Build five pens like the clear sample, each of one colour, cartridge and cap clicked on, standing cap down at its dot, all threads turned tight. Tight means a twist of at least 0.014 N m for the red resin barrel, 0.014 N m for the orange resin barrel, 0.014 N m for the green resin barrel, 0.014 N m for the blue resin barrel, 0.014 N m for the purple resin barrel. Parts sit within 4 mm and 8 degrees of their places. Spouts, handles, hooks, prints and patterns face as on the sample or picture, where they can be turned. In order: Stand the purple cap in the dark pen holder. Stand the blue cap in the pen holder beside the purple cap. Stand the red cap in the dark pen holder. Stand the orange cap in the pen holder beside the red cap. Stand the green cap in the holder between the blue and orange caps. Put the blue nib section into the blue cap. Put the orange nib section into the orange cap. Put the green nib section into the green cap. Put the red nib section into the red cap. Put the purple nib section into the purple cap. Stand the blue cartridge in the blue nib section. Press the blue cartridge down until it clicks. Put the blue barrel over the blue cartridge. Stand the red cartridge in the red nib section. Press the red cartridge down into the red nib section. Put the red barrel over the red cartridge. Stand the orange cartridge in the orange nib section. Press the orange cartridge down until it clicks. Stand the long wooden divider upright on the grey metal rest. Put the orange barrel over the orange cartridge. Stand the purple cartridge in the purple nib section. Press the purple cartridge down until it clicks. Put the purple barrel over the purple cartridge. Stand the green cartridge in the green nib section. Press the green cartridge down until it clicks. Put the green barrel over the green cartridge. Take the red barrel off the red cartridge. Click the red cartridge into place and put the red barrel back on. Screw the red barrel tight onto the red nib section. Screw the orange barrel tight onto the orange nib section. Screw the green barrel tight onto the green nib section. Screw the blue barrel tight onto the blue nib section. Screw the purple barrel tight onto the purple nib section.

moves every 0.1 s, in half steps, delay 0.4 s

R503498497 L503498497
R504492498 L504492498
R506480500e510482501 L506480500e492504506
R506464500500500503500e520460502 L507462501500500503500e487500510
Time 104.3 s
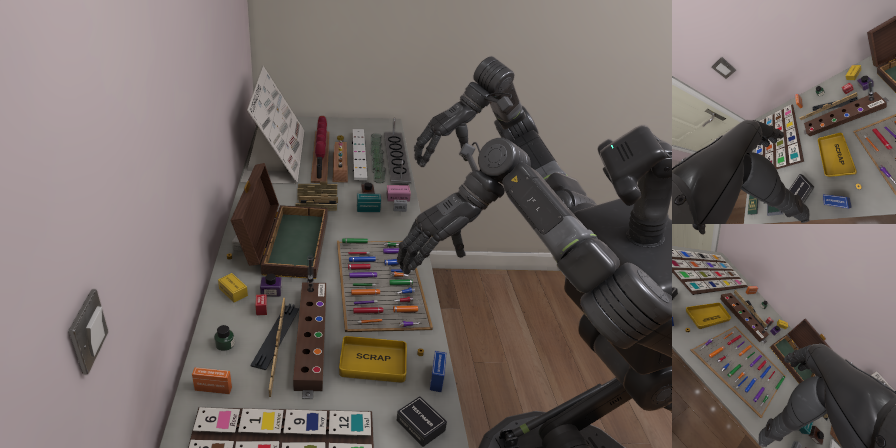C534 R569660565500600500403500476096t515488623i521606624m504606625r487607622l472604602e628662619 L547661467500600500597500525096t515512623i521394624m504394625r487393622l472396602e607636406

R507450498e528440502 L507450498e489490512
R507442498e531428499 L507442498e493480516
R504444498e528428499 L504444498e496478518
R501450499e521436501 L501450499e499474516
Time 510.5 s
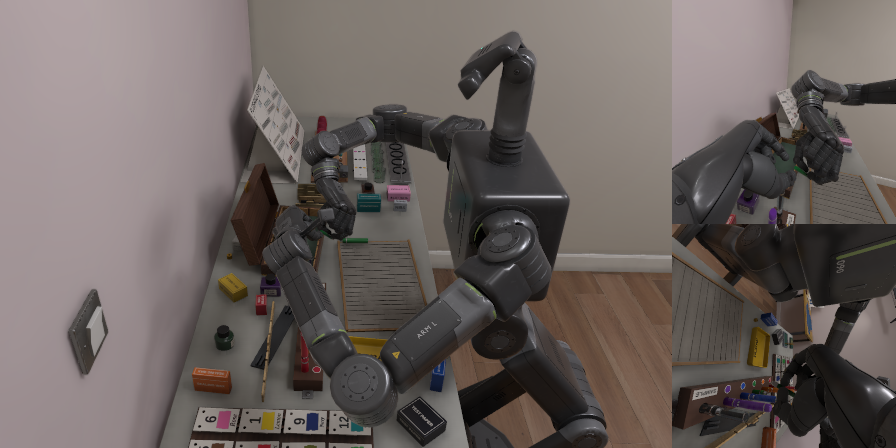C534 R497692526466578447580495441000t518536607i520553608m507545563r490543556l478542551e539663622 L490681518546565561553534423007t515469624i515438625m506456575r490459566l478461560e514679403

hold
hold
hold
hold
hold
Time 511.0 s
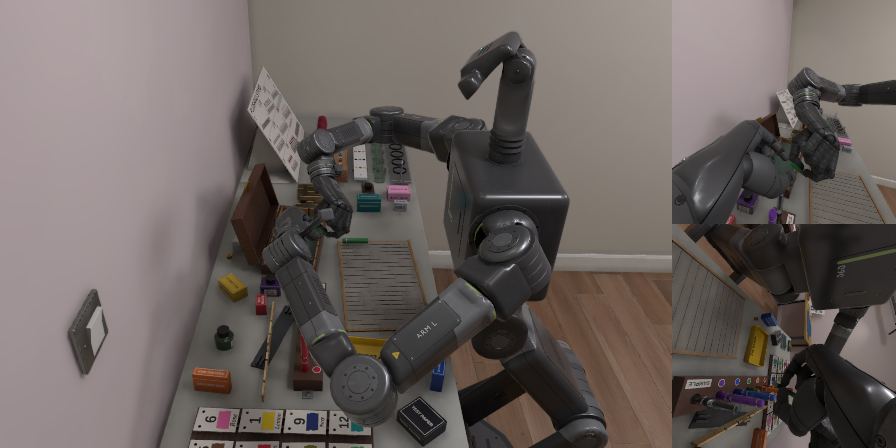C534 R497691525466577446582496443000t518536607i520553608m507545563r490543556l478542551e538663622 L490681518547564561553534423007t515469624i515438625m506456575r490459566l478461560e514679403

L510502510490502507500
L516508521482502513500
L519510524482502513500
L514514517487500507500
L509508508493500504500
L504502501
hold
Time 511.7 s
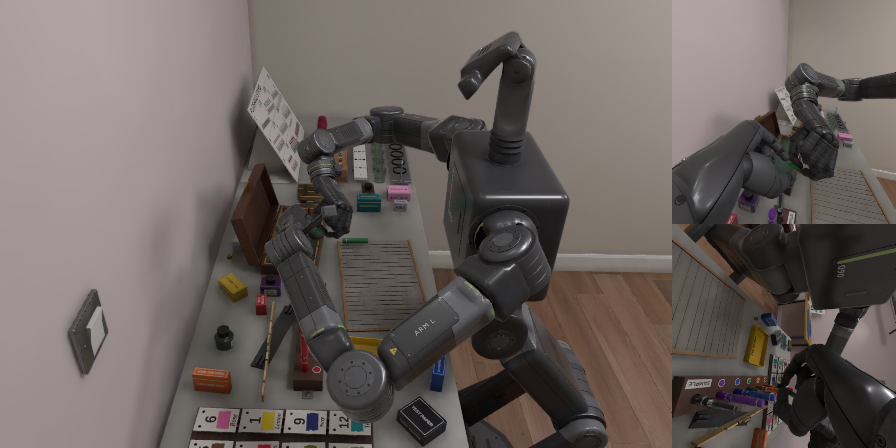C534 R497691525466577446582496443000t518536607i520553608m507545563r490543556l478542551e538663622 L492682521544571555551531420007t515469624i515438625m506456575r490459566l478461560e511676405

hold
Lt500495500i501505500
hold
Lt500495500
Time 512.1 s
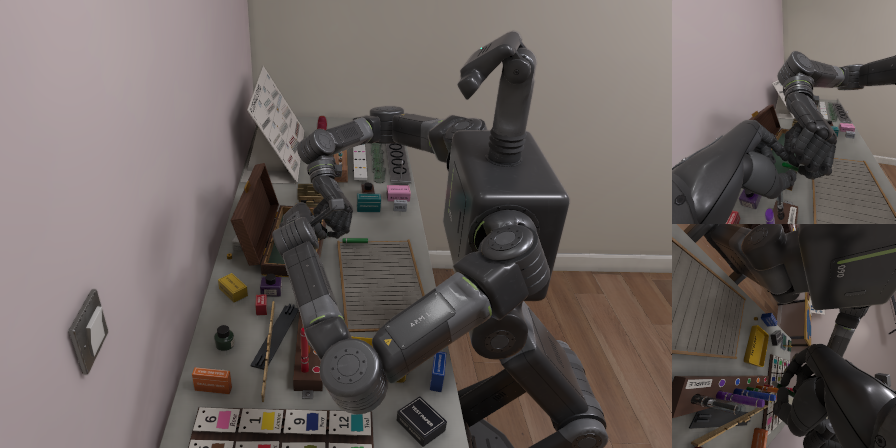C534 R497691525466577446582496443000t518536607i520553608m507545563r490543556l478542551e538663622 L493684522542575552550529418006t515469624i515438625m506456575r490459566l478461560e510675406

Lt500496500i500505500
Lt500496500i500505500
Lt500501500i500505500
Lt500497499i500503499m500501499r500500499
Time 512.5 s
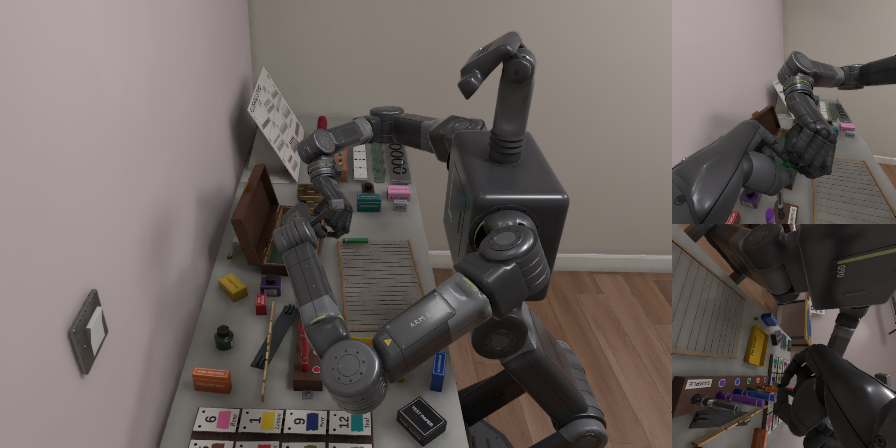C534 R497691525466577446582496443000t518536607i520553608m507545563r490543556l478542551e538663622 L493684522542574552550529418000t515464624i516442625m506456575r490459566l478461560e510675406

Lt500492497i501507497m500501497r500500497l501500498
Lt501489497i501507497
Lt501489497i501508497m500500497r500500497l501500497
Lt501490497m500500497r500500497
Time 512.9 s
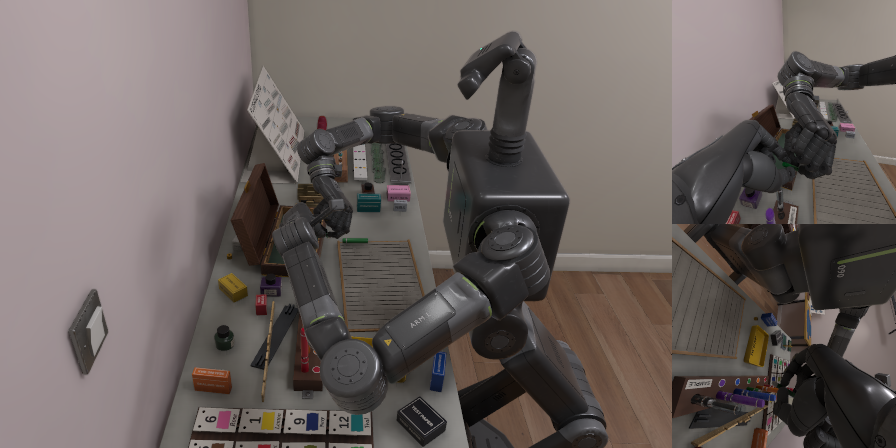C534 R497691525466577446582496443000t518536607i520553608m507545563r490543556l478542551e538663622 L493684522542574552550529418000t515465625i516445626m506456575r490459566l478461560e510675406

Lm500500497r500500497l501500497
Lt501491497m500500497r500500497
hold
Li501509497m500500497r500500497l500500498
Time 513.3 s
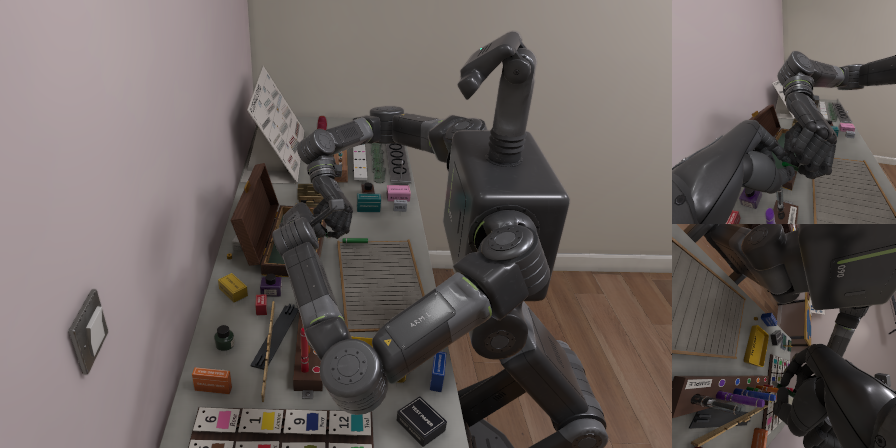C534 R497691525466577446582496443000t518536607i520553608m507545563r490543556l478542551e538663622 L493684522542574552550529418000t515462624i516445626m506457571r490460563l479461557e510675406

hold
hold
Lm500500497r500499498l500499498
hold
hold
